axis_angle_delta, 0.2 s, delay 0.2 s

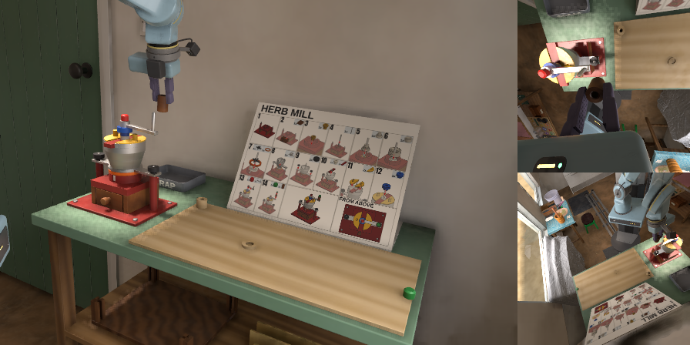R 490 324 292, 11 25 -96, 82 -57 -6, 22. Base. Camera 410 -625 429, 29 91 -30, 96 -28 7

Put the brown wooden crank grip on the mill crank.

position: -2.2 2.8 0.7; rotation: 0.08 0.12 0.99 2.9; gripper: 0.0
base: 0.0 0.0 0.0
